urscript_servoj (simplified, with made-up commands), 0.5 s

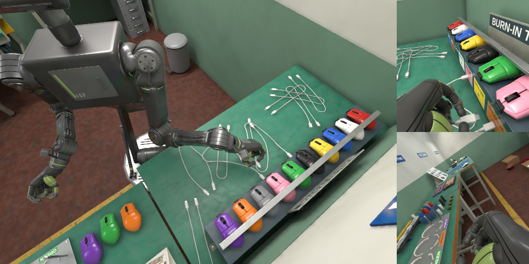R joints -24 15 -16 128 -56 -57 144, 409 -259 106, 92 16 -35, 17 -99 -1, 10, tips 17 29 106, 18 65 108, 7 43 74, -10 40 66, -21 40 59. L joints 22 -7 53 115 -43 -75 65, 342 576 104, 44 28 -85, 50 -86 -2, 2, tips 17 -34 106, 20 -57 109, 7 -45 63, -10 -43 56, -22 -42 51. Torso joints 459. Base. Camera 588 359 855, -48 0 -87, 9 99 -5
right: servoj([-0.4115, 0.2668, -0.2852, 2.2255, -0.9792, -1.0020, 2.5085])
right: rq_move(229)
right: set_thumb([0.017, 0.029, 0.106])
right: set_index([0.018, 0.065, 0.108])
right: set_middle([0.007, 0.043, 0.074])
right: set_ring([-0.010, 0.040, 0.066])
right: set_little([-0.021, 0.040, 0.059])
left: servoj([0.3868, -0.1245, 0.9217, 2.0001, -0.7436, -1.3170, 1.1329])
left: rq_move(250)
left: set_thumb([0.017, -0.034, 0.106])
left: set_index([0.020, -0.057, 0.109])
left: set_middle([0.007, -0.045, 0.063])
left: set_ring([-0.010, -0.043, 0.056])
left: set_little([-0.022, -0.042, 0.051])
set_torso([0.459])
set_base([0.000, 0.000, 0.0000])

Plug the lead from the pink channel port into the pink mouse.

right: servoj([-0.4118, 0.2669, -0.2853, 2.2245, -0.9798, -1.0013, 2.5096])
right: set_index([0.017, 0.065, 0.108])
left: servoj([0.3691, -0.0847, 0.8891, 1.9551, -0.7289, -1.3274, 1.1826])
left: rq_move(253)
left: set_thumb([0.018, -0.040, 0.103])
left: set_index([0.020, -0.049, 0.104])
left: set_little([-0.021, -0.042, 0.051])
set_base([0.000, 0.000, 0.0001])
